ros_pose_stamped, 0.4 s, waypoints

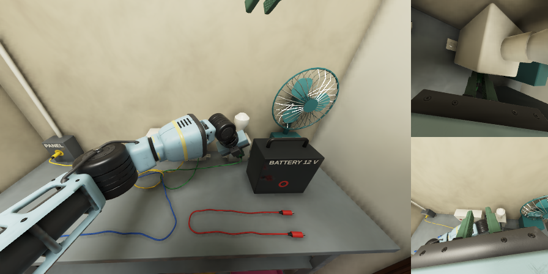R 545 -44 1356, 78 37 -51, 43 -90 0, 28. L 680 -78 912, 40 -42 -82, 12 -86 50, 13. Base. Camera 215 11 1290, 83 10 -54, 12 -99 0
right_pose: {position: {x: 0.5448, y: -0.0440, z: 1.3561}, orientation: {x: -0.849, y: -0.192, z: -0.481, w: 0.107}}
right_gripper: {position: 0.0278}
left_pose: {position: {x: 0.6796, y: -0.0782, z: 0.9119}, orientation: {x: 0.946, y: 0.111, z: 0.182, w: 0.244}}
left_gripper: {position: 0.0126}
base: {forward: 0.0000, left: 0.0000, turn_left: 0.000}

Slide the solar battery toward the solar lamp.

right_pose: {position: {x: 0.5470, y: -0.0452, z: 1.3535}, orientation: {x: -0.850, y: -0.193, z: -0.479, w: 0.105}}
right_gripper: {position: 0.0000}
left_pose: {position: {x: 0.6803, y: -0.0765, z: 0.9149}, orientation: {x: 0.944, y: 0.113, z: 0.191, w: 0.243}}
left_gripper: {position: 0.0349}
